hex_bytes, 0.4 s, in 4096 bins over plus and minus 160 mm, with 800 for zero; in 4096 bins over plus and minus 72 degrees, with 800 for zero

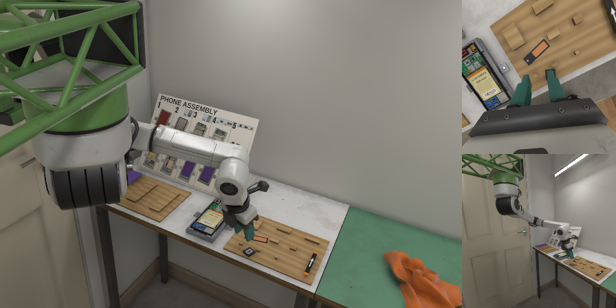R 82 731 826, 22 95 21, 69 0 -72, 34. Base. Camera 1597, 3 50 87, 100 -6 0

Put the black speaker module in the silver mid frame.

7B792E8B17EA7FD851A2E800800800
